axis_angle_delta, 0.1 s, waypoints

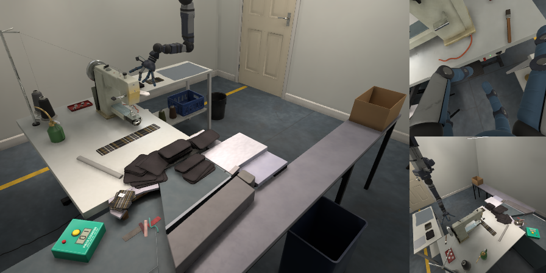R 373 -192 897, 57 -29 -77, -81 -4 -58, 30, tips 0 -23 147, 114 0 129, 0 23 147, -112 0 132. Base. Camera 1943 937 1621, -78 -32 -54, -38 93 -1

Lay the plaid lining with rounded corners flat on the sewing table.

position: -4.4 -5.7 -1.4; rotation: -0.62 0.69 0.37 12.8; gripper: 3.0; thumb: 0.0 -0.1 0.0; index: 0.0 0.0 0.0; middle: 0.0 0.0 0.0; ring: -0.3 0.0 -0.3
base: -0.1 0.0 0.0
